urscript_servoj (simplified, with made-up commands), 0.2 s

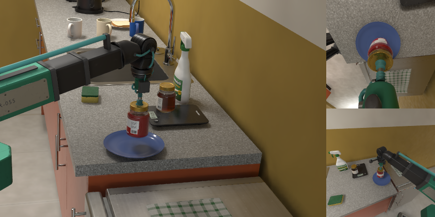R joints -70 98 86 101 0 -98 109, 271 621 153, 0 0 -100, 63 78 0, 0. Torso joints 658. Camera 1084 -750 831, -43 81 -40, 87 49 7
servoj([-1.2277, 1.7185, 0.086, 0.101, 0.0033, -1.7190, 1.9092])
rq_move(255)
set_torso([0.658])

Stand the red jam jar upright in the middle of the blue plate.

servoj([-1.2205, 1.6872, 0.076, 0.092, 0.0023, -1.6867, 1.9083])
